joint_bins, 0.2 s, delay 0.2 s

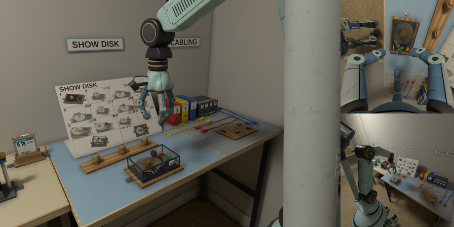R joints -15 3 108 -3 59 39, 390 105 216, 1 0 -100, 93 -38 1, 59, tips 0 -38 146, 33 19 147, -33 19 147. Torso joints 212. Base. Camera -146 457 464, 75 -56 -35, -60 -80 0

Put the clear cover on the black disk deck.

128 128 128 128 128 128 107 128 128 128 128 128 128 128 128 128 128 128 128 128
